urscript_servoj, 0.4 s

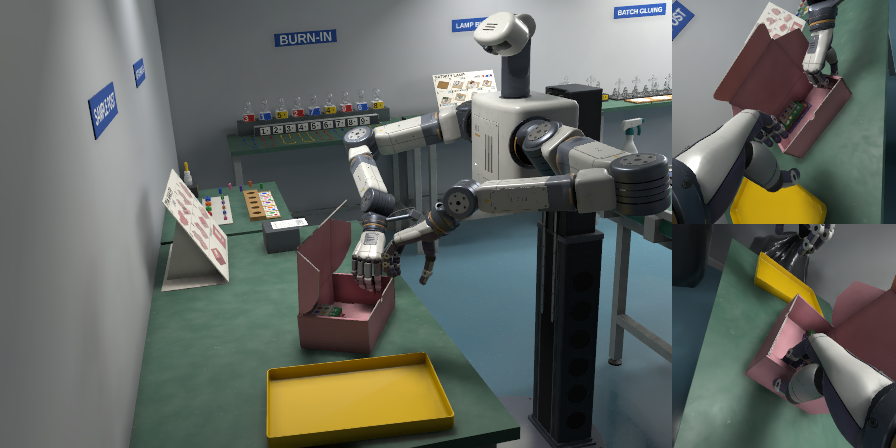R joints 78 26 -106 109 45 -37 41, 455 64 856, 5 9 -99, 46 88 10, 4, tips 16 35 124, 23 54 126, 5 55 125, -13 55 121, -27 55 109. L joints 55 92 -64 130 83 -38 -9, 434 297 977, 17 2 -98, -68 72 -11, 50, tips 15 -14 124, 21 -79 125, 4 -79 125, -12 -80 121, -27 -82 109. Torso joints 702. Base. Camera 815 1592 1544, -16 -94 -31, -98 19 -7
servoj([1.3645, 0.4560, -1.8455, 1.9063, 0.7819, -0.6517, 0.7194]) # right
rq_move(244) # right
set_thumb([0.016, 0.035, 0.124]) # right
set_index([0.023, 0.054, 0.126]) # right
set_middle([0.005, 0.055, 0.125]) # right
set_ring([-0.013, 0.055, 0.121]) # right
set_little([-0.027, 0.055, 0.109]) # right
servoj([0.9575, 1.6010, -1.1194, 2.2771, 1.4457, -0.6711, -0.1518]) # left
rq_move(121) # left
set_thumb([0.015, -0.014, 0.124]) # left
set_index([0.021, -0.079, 0.125]) # left
set_middle([0.004, -0.079, 0.125]) # left
set_ring([-0.012, -0.080, 0.121]) # left
set_little([-0.027, -0.082, 0.109]) # left
set_torso([0.702])
set_base([0.000, 0.000, 0.0000])

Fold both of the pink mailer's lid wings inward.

servoj([1.6071, 0.5887, -2.1397, 1.9252, 1.1916, -0.3033, 0.2549]) # right
rq_move(255) # right
set_thumb([0.017, 0.060, 0.114]) # right
set_index([0.020, 0.040, 0.120]) # right
set_middle([0.005, 0.049, 0.122]) # right
set_ring([-0.012, 0.052, 0.120]) # right
set_little([-0.027, 0.053, 0.109]) # right
servoj([0.9586, 1.6017, -1.1184, 2.2778, 1.4471, -0.6728, -0.1520]) # left
set_thumb([0.015, -0.015, 0.124]) # left
set_index([0.021, -0.079, 0.126]) # left
set_middle([0.004, -0.080, 0.125]) # left
set_ring([-0.012, -0.080, 0.122]) # left
set_little([-0.028, -0.082, 0.109]) # left
